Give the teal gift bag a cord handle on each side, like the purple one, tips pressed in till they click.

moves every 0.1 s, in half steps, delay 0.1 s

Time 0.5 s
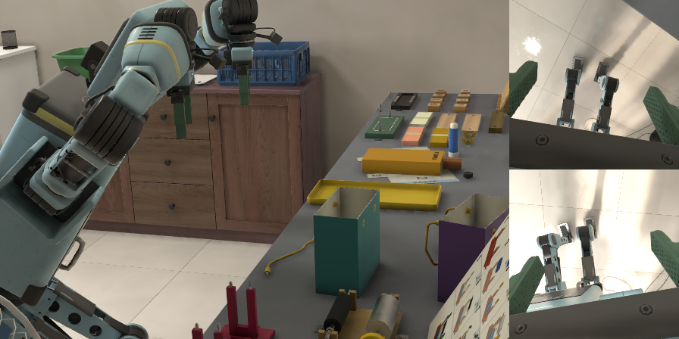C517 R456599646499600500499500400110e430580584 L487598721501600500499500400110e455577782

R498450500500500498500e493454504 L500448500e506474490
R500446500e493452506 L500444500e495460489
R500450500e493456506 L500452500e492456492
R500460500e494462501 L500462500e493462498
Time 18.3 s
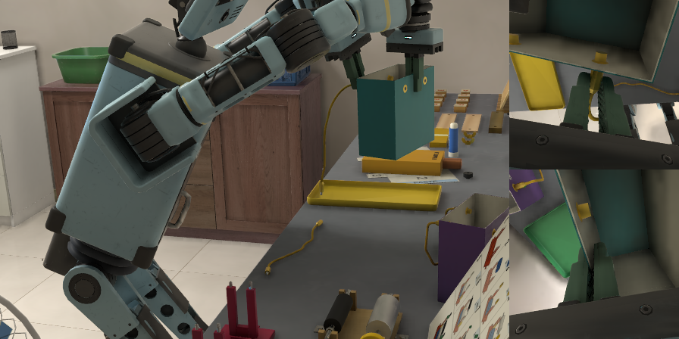C517 R580590663500600500423500564003e516553622 L552586672528596511436527428011e523550740

R483500516 L515500494496498493500
hold
L517498494
hold
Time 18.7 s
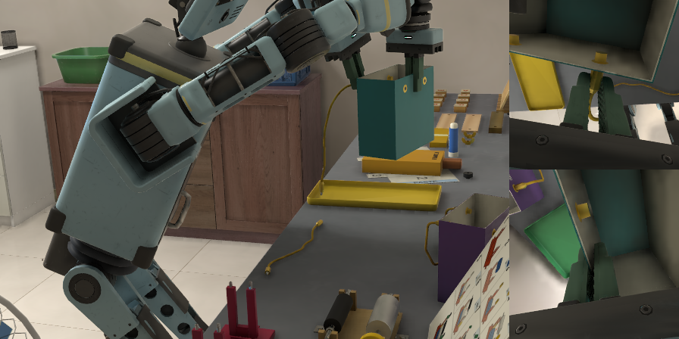C517 R580590663501600500423501564003e516553622 L552586672528595511436527428011e523550740

hold
hold
R481502517 L517500494
R480502517504502507500 L519500493494498493500
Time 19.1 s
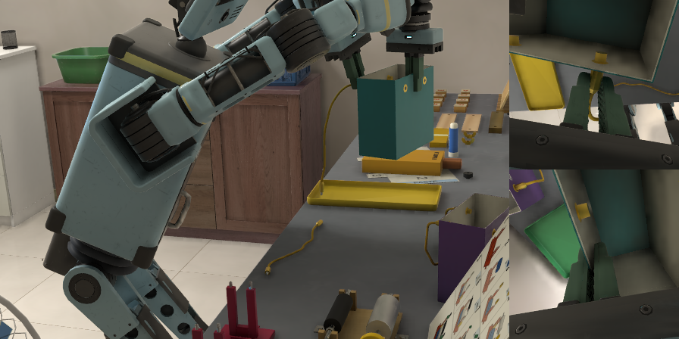C517 R580590663501600500423501564003e516553622 L552586672528595511436527428011e523550740

hold
hold
R480500517 L521498495496498491500
hold
L523498494
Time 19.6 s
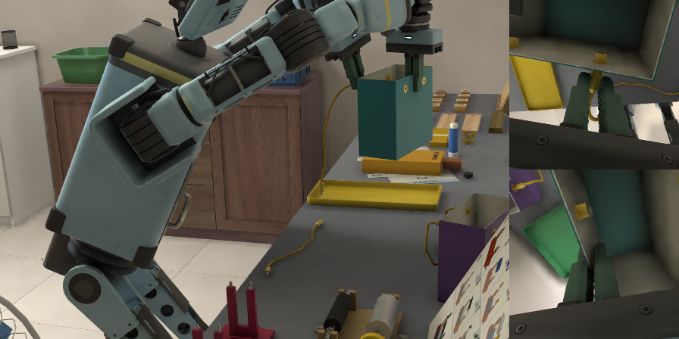C517 R579590663500600500423500564004e516553622 L551586672528596511436527428011e523550740

hold
hold
R478500518502502508500
hold
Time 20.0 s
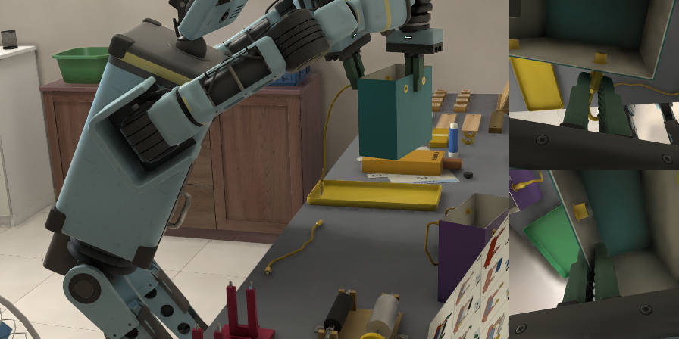C517 R580590663500600500423500564004e516553622 L552586671528596511436526428011e523550739

hold
L524500496496496491500
R478500518 L525500494
hold
hold
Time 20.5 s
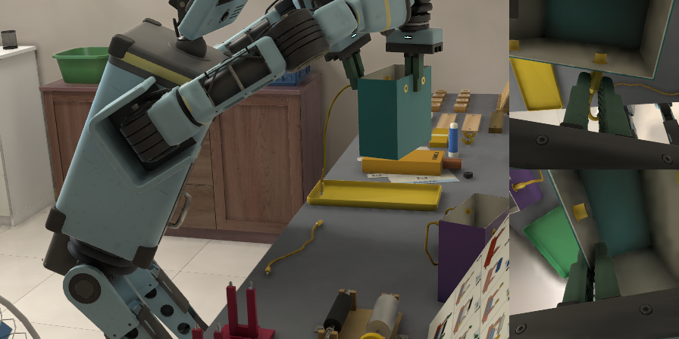C517 R579590663500600500423500564004e516553622 L551586671527596511436526428011e523550739

hold
R476500518 L526500498
R474500519502502510500 L528500495495496489500
hold
hold
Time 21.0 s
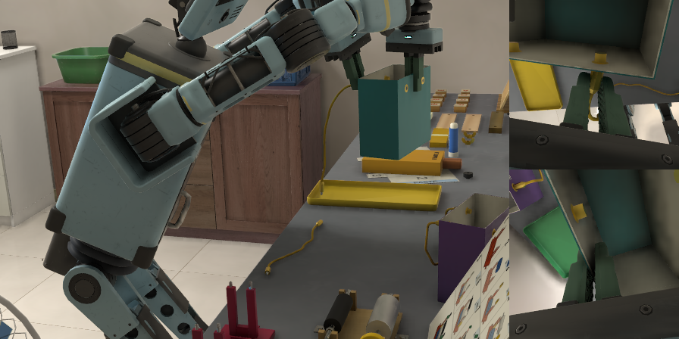C517 R579590663500600500423500564005e516553623 L551586671528596511436526428011e523550739

hold
hold
hold
hold
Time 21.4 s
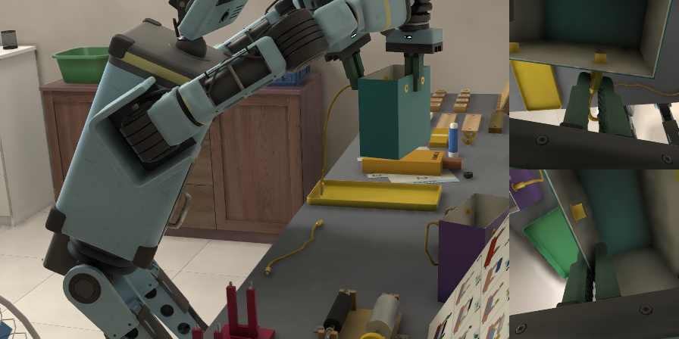C517 R579590663500600500423500564005e516553623 L551585671528596510436526428011e523550739

hold
hold
hold
Le514524499
L529498499e524542496
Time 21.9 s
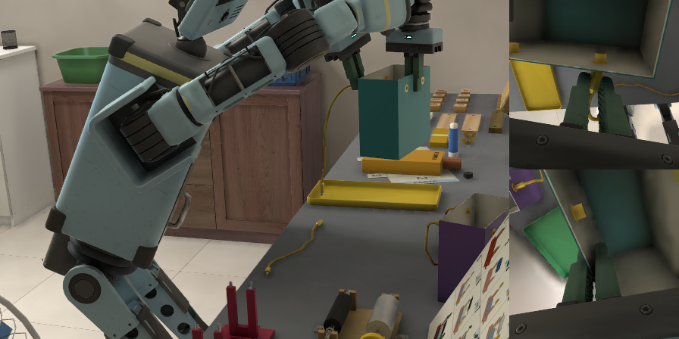C517 R579590663500600500423500564005e516553623 L551585671528596511436526428011e523550739

Le525548492
Le521546493
Le519548493
L531498499e515540492
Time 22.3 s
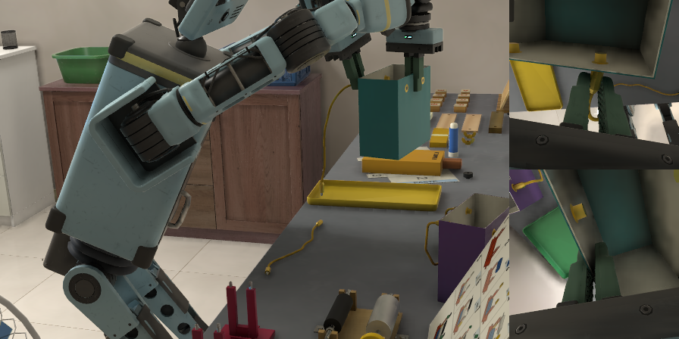C517 R580590663500600500423500564005e516553623 L551585671528596511436527428011e527559737

R471502517 L531500499495494489500e506514499
L532500496e499496504
hold
hold
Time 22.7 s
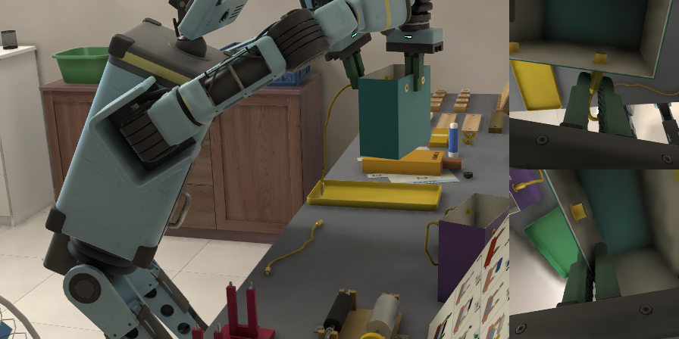C517 R580590663500600500423500564005e516553623 L551585670527596511436526428011e528563735

hold
R477502516502502508500 L520502499496496491500
R484502512501504506500 L508502500496498493500e498492511
R491502504502504501500 L504502501499500494500e495484514
R498500499502504500500 L502500500e495484505
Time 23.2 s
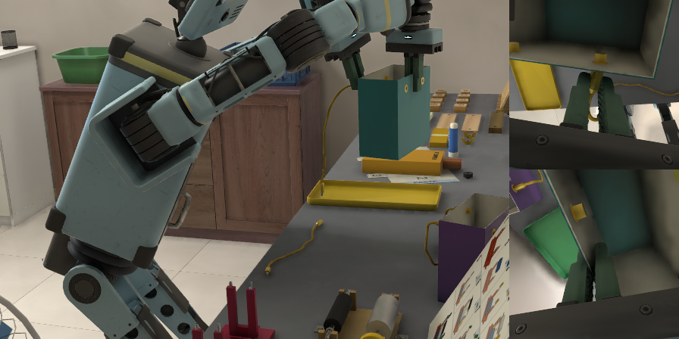C517 R579590663499600500423500564005e516553622 L551586671528595511436527428011e528561736

R500498498 L501498498500500498500e497492503
hold
hold
R499498504
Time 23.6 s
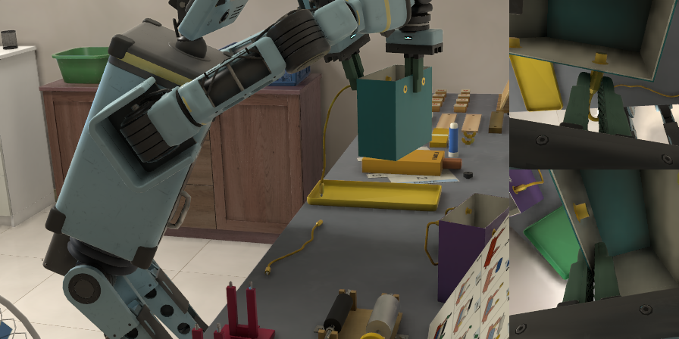C517 R579590662500600500423500564004e516553622 L551586671529595511437528428011e528561737

L500500500
L502500508
R498500507 L504500517e499490521
R496500509 Le495484522
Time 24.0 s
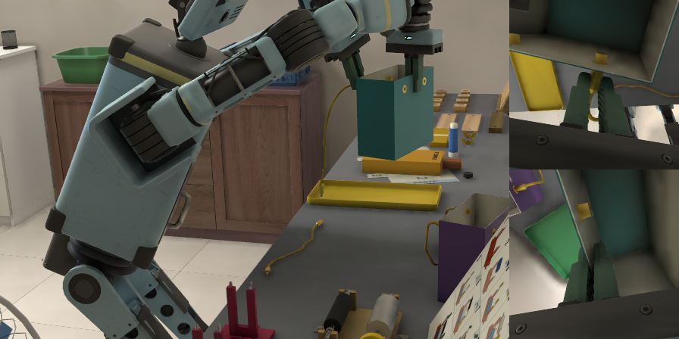C517 R579590662500600500424500564002e516553622 L552586673529595511436527428011e528560739

R492498510 L503498503498500499500
R490500511501500504500 L506500499e494486508
R488500511 L512500497497500497500e493484506
R483498516503500505500 L514500497497500495500e493486506
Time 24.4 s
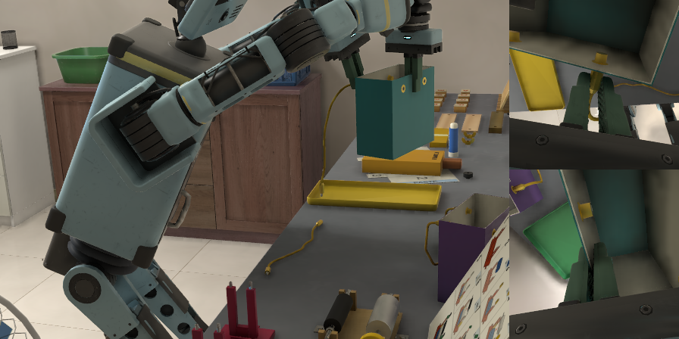C517 R579590663500600500424500565002e516553622 L551586673528595510436527428011e526557741

R480498517504500507500 L516498496496498493500e494488508
R478498520502498508500 L519498495e494488501
R476498520 L522498497e495490505
R476500520 Le497494505
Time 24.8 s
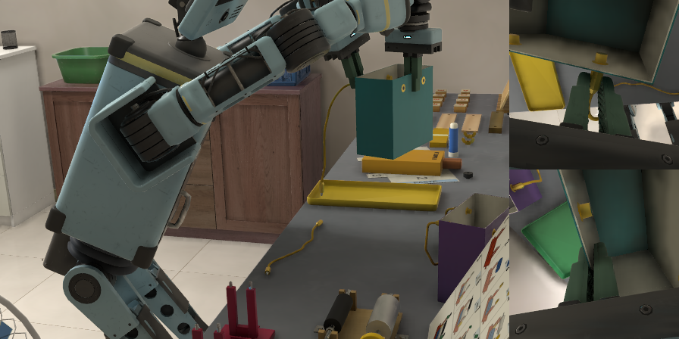C517 R579590663500600500422500563002e516553622 L551585673528595510436527428011e525554741

R478500518504502509500 L524500496
L524502496496496491500
hold
hold
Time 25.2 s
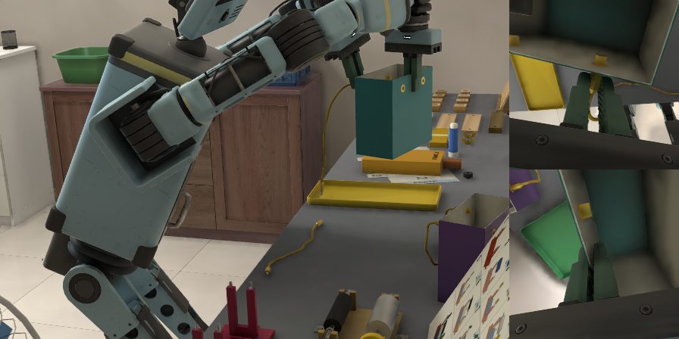C517 R579590664499600500423499563002e516553623 L551586673528595510436527428011e525554741

R477498516 L522500497
hold
L525500494
L529500493496496491500e494490499
R477500516502502508500 L529502491e492486500
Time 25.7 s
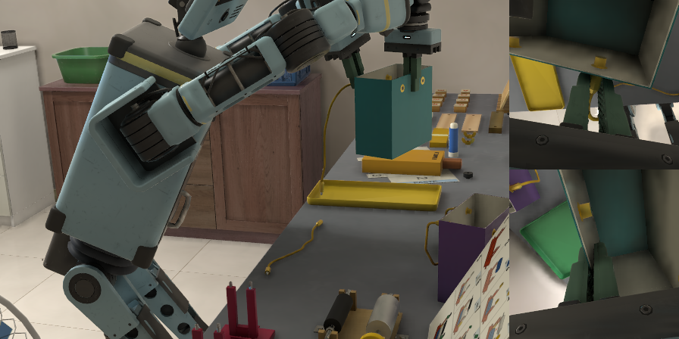C517 R579590664499600500423499564002e516553622 L552585673528595510436527428011e525554741

L527500493e494488499
Le496492501
L528500495
hold
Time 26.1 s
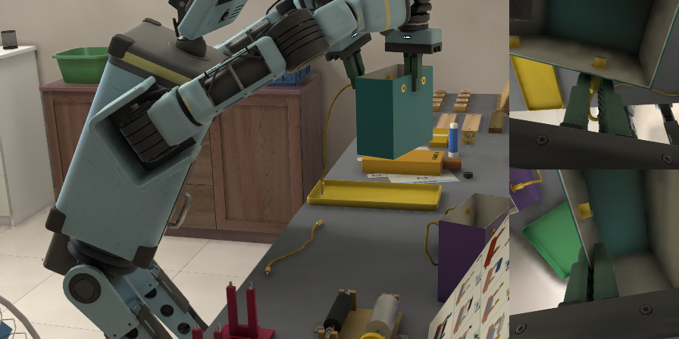C517 R579590663500600500423500564003e516553622 L552585673528596511437526427011e523551740

hold
R479500515502502508500 L524500496496498491500
R484500512503502505500 L517500496496500493500
R490500509503504503500 L514502497499502494500
R493500506502504501500 L509500496499502496500
R496500501500504502500 L504500499500500498500
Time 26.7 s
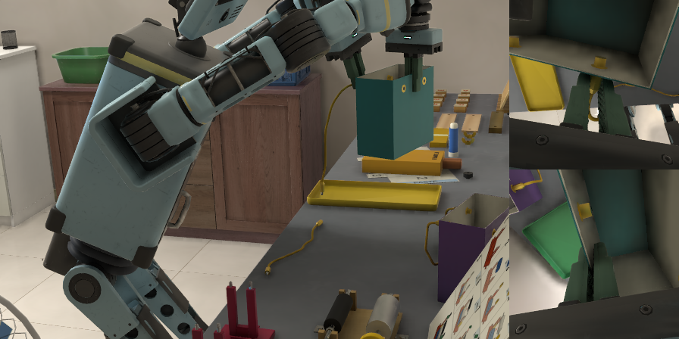C517 R579590663500600500423500564002e516553622 L552586673528595511436527428011e523551740

R500500498500504500500 L500500500
R500500498 L500500502
L500500500500500500500
hold
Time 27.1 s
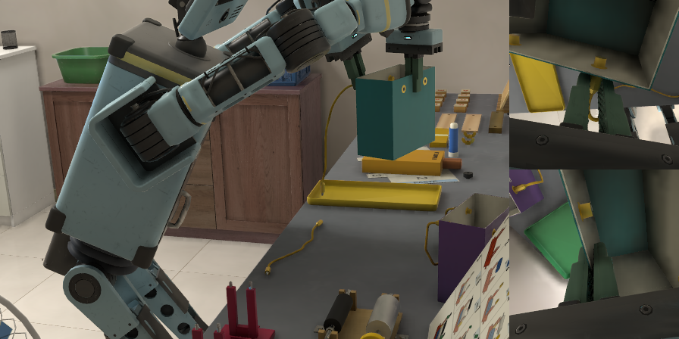C517 R579590663500600500424500565002e516553621 L553586673529595510436527428011e523551741

hold
hold
R499498502 L500498502500500500520
hold
hold
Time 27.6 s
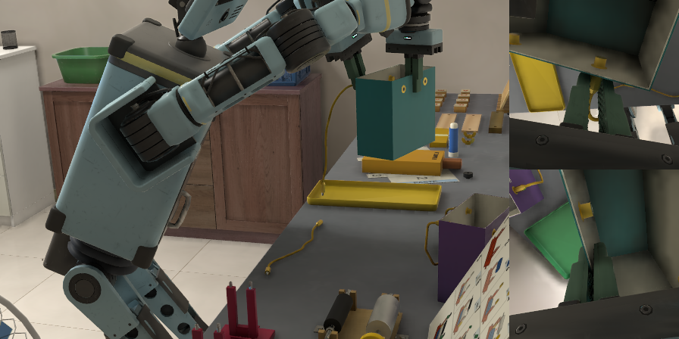C517 R579590662500600500424500565002e516553621 L553586673529595511436527428011e523551741

hold
R500500500500500502500 L500498500
L495484497
L488470501499498502510
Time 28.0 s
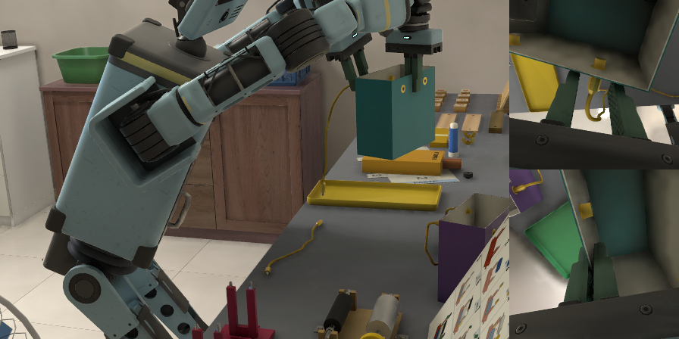C517 R579590663500600500425500566002e516553622 L553585673529595511436527428031e523551741

L469472526495482512500e487476524
L454482556489464523500e487476557
L445494577483452533500e494492584
L443506586480444538500e500514603
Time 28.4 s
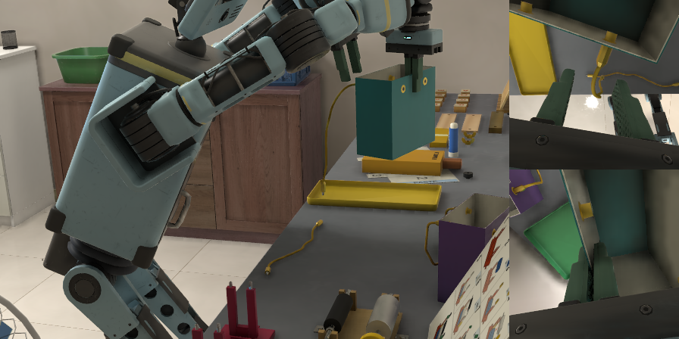C517 R579590663500600500424500566002e516553622 L545580680516598509448516416041e521546751

R500498500 L446516581479440540500e501528607
L449526570479440542500e497538608
L458542556479440542500e496546600
L467554541479440542500
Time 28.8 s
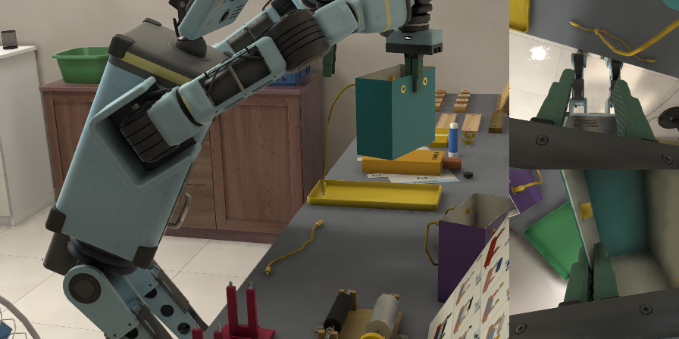C517 R579590663500600500424500566002e516553622 L535583695489599495482493402041e521551768

L476568527479442542500
L485580514479442542500
L493590504479442540500
L499594496479440540500
